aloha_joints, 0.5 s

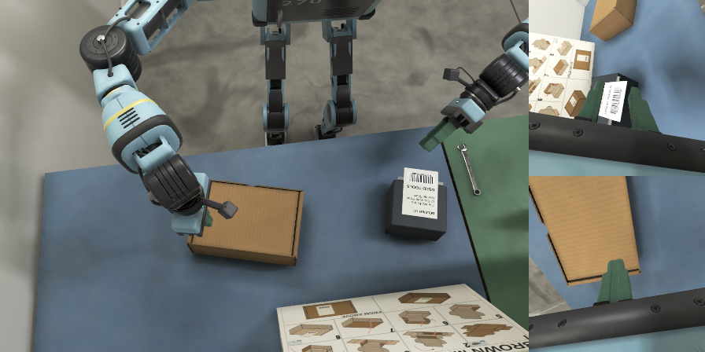R joints 121 41 -86 71 96 -90 -49, 622 -291 152, 2 14 -99, 98 -18 0, 0. L joints 91 79 -80 129 88 -17 -82, 470 200 127, 51 -74 -43, -54 12 -83, 34. Torso joints 386. Base. Camera 934 -165 1098, -39 0 -92, 6 100 -3
[1.583, 1.371, -1.393, 2.256, 1.531, -0.289, -1.427, 0.31, 2.106, 0.713, -1.507, 1.238, 1.677, -1.578, -0.858, 0.00, 0.386, 0.000, 0.000, 0.000]

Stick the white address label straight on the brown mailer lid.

[1.521, 1.359, -1.416, 2.222, 1.572, -0.154, -1.593, 0.31, 2.106, 0.713, -1.507, 1.238, 1.676, -1.578, -0.858, 0.00, 0.386, 0.000, 0.000, 0.000]
